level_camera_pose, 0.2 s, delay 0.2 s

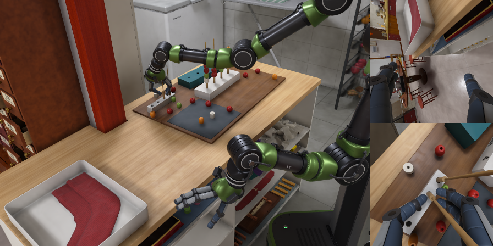R -153 785 1440, 20 94 28, 98 -21 3, 17, tips 0 -17 145, 12 17 146, -12 17 146. L -13 758 658, -78 60 -20, 58 80 15, 126, tips 0 75 145, 12 -74 147, -12 -74 147. Base. Camera 861, -3 56 83, 100 6 0
R462696610520594528598479503017t500500500i500500500m500500500 L497690415422560480558580515126t500500500i500500500m500500500 B500500500

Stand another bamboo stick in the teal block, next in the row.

R462696610520594528598479503009t500503501i500496500m500495500 L497690414
